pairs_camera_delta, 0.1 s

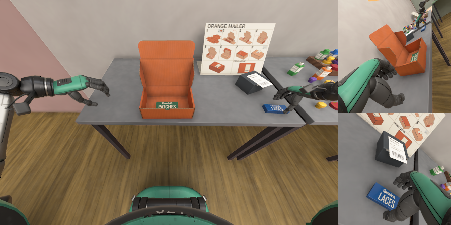R 567 -42 570, 1 60 80, 7 -80 60, 74, tips 15 2 125, 21 91 126, 4 91 125, -13 92 122, -27 91 108. L -282 -57 464, 36 38 85, -78 63 5, 52, tips 15 -13 124, 21 -80 125, 4 -80 125, -12 -81 122, -27 -83 110. Base. Head 0 43. Camera 1253, 0 -61 -79

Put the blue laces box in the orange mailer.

R: position x=+1 y=+14 z=+19 rotation rx=+0.1 ry=+0.3 rz=+0.3 grip=-8 thumb thumb_x=+0 thumb_y=+4 thumb_z=+0 index index_x=+0 index_y=-4 index_z=+0 middle middle_x=+0 middle_y=-5 middle_z=+0 ring ring_x=+0 ring_y=-4 ring_z=+0 little little_x=+0 little_y=-6 little_z=+1 | L: position x=+0 y=+0 z=+0 grip=+1 thumb thumb_x=+0 thumb_y=+0 thumb_z=+0 index index_x=+0 index_y=+0 index_z=+0 middle middle_x=+0 middle_y=+0 middle_z=+0 ring ring_x=+0 ring_y=+0 ring_z=+0 | base forward=+0 left=+0 turn_left=+0.0
